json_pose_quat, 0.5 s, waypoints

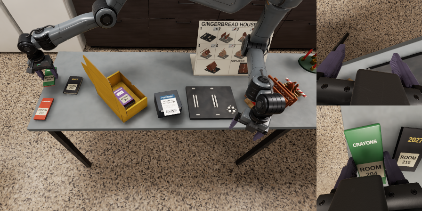R 493 -614 929, 0 0 -100, -69 72 0, 55. L 283 367 976, 0 0 -100, 0 -100 0, 94. Base. Camera 775 211 1678, -48 -26 -83, -52 85 3
{"right": {"position": [0.493, -0.614, 0.929], "rotation": [0.001, -0.371, 0.929, -0.001], "gripper": 0.055}, "left": {"position": [0.283, 0.367, 0.976], "rotation": [0.000, -1.000, 0.000, 0.000], "gripper": 0.094}, "base": [0.000, 0.000, 0.000]}

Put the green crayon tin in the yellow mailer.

{"right": {"position": [0.482, -0.609, 1.026], "rotation": [0.001, -0.379, 0.925, -0.001], "gripper": 0.050}, "left": {"position": [0.283, 0.367, 1.072]}}
